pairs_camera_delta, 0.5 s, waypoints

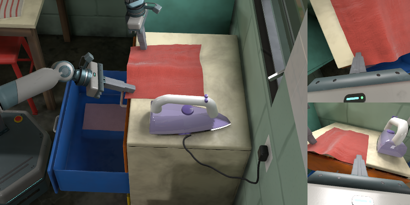R -82 -50 1550, 88 21 42, 11 77 -63, 0. L -41 -224 1689, 13 65 75, -21 76 -62, 0. Camera 2200, 1 -63 -78

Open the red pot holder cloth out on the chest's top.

R: position x=+0 y=+5 z=+5 rotation rx=-0.1 ry=-0.7 rz=+0.8 grip=+1 | L: position x=-9 y=-6 z=+17 rotation rx=-0.3 ry=+2.3 rz=+2.6
